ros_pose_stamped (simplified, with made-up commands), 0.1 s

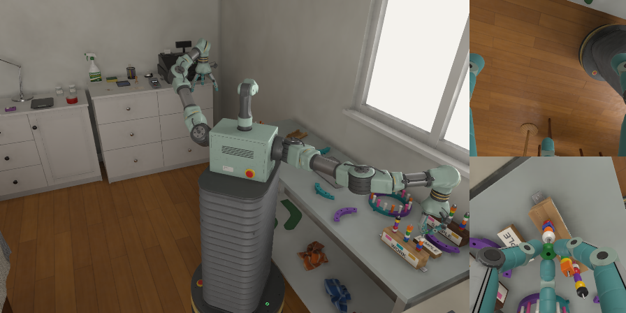R -119 -788 173, -1 0 -100, 26 97 0, 15, tips 0 -15 147, 14 8 146, -14 8 146. L 498 414 398, 0 0 -100, 0 -100 0, 142, tips 0 82 147, 71 -41 147, -71 -41 147. Base. Camera -1323 -428 1044, 82 29 -49, 34 -94 2
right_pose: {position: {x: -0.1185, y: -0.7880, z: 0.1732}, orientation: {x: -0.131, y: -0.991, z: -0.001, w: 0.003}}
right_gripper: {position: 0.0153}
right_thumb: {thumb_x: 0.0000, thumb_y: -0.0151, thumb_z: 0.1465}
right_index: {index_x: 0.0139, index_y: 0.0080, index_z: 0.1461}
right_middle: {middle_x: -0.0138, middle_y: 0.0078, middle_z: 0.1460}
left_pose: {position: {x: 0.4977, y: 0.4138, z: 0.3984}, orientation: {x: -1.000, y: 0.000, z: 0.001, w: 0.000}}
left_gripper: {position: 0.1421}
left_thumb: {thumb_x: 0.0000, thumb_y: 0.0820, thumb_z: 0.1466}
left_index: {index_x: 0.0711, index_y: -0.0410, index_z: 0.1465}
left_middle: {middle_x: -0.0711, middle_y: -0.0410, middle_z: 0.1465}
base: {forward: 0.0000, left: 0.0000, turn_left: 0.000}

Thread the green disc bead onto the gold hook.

right_pose: {position: {x: -0.1170, y: -0.7870, z: 0.1642}, orientation: {x: -0.131, y: -0.991, z: 0.003, w: 0.003}}
right_gripper: {position: 0.0003}
right_thumb: {thumb_x: 0.0000, thumb_y: -0.0111, thumb_z: 0.1445}
right_index: {index_x: 0.0101, index_y: 0.0056, index_z: 0.1441}
right_middle: {middle_x: -0.0105, middle_y: 0.0064, middle_z: 0.1447}
left_pose: {position: {x: 0.4977, y: 0.4136, z: 0.3985}, orientation: {x: -1.000, y: 0.000, z: 0.001, w: 0.000}}
base: {forward: -0.0001, left: 0.0000, turn_left: 0.000}
